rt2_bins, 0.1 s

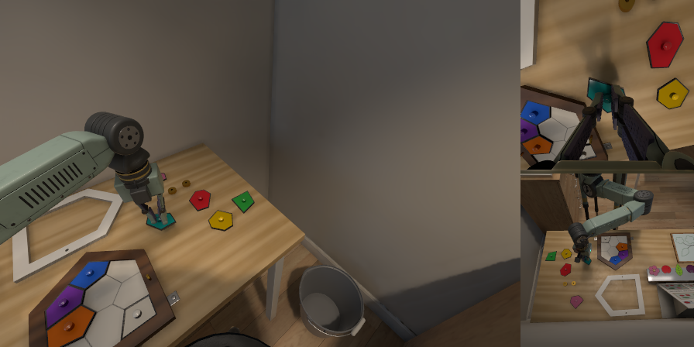R 657 88 77, 1 0 -100, 1 -100 0, 13. Base. Camera 234 -31 531, 70 -27 -66, -36 -93 0

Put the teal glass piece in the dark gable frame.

0 116 143 128 128 128 126 240 128 128 128
